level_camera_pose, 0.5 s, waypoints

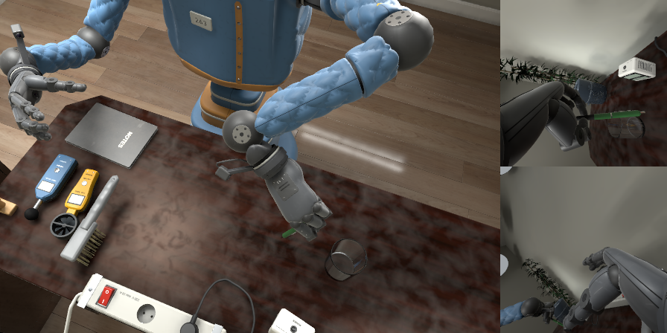R -348 558 456, 95 -4 -31, -31 -24 -92, 96, tips 17 -13 122, 29 106 124, 6 107 125, -18 107 121. L 145 640 255, 64 77 -1, -27 24 93, 0, tips 18 -34 107, 25 -54 109, 6 -44 67, -13 -42 60. Camera 1613, 3 87 50, 100 -3 0
R413639364595496469469476408096t500500500i500500500m500500500r500500500 L536660314564577499473524593000t500500500i500500500m500500500r500500500

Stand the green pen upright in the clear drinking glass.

L563659307581558497484527595000t501497499i500502498m500500499r500500499
